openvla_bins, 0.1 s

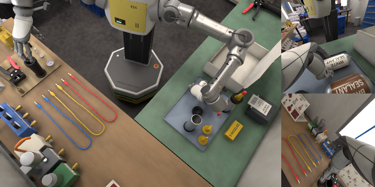R -461 -200 839, -3 40 91, -29 87 -40, 104, tips 9 -10 133, 25 112 135, 7 113 135, -11 113 131. L 346 -16 1144, 25 8 97, 75 61 -24, 39, tips 14 -23 134, 25 -78 135, 7 -78 135, -11 -43 69. Base. Camera 1057, 3 -41 -91

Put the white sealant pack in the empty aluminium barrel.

128 128 128 128 128 128 255 128 128 128 128 128 128 128 128 128 128 128 128 128 128 127 128 128 128 59 128 127 128 128 129 128 128 129 128 128 128 127 128 128 128
